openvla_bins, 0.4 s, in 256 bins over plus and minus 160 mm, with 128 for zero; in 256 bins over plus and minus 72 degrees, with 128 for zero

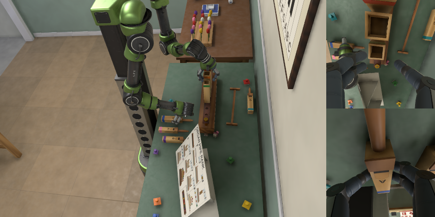R 78 70 1854, -34 55 77, -17 77 -62, 25, tips 0 -20 143, 12 22 146, -12 22 146. L 264 -174 1626, 12 64 76, 98 4 -20, 49, tips 0 34 146, 12 -32 146, -12 -33 146. Base. Camera 1481, -14 -64 -76

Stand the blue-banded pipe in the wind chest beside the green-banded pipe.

131 119 101 119 124 115 22 128 128 128 128 128 128 128 128 128 160 135 59 124 128 132 100 128 128 128 128 128 128 128 128 128 128 128 128
